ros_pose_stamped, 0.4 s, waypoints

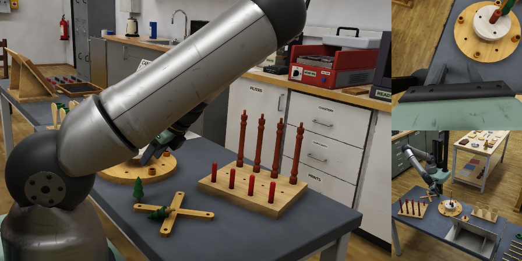R 379 306 114, -22 51 -83, 92 39 -1, 50. Base. Camera -90 -484 494, 58 75 -31, 80 -60 5
pose: {position: {x: 0.3789, y: 0.3058, z: 0.1142}, orientation: {x: -0.531, y: -0.797, z: -0.158, w: 0.242}}
gripper: {position: 0.0496}
base: {forward: 0.0000, left: 0.0000, turn_left: 0.000}

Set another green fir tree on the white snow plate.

pose: {position: {x: 0.3375, y: 0.2577, z: 0.0784}, orientation: {x: -0.588, y: -0.767, z: -0.157, w: 0.206}}
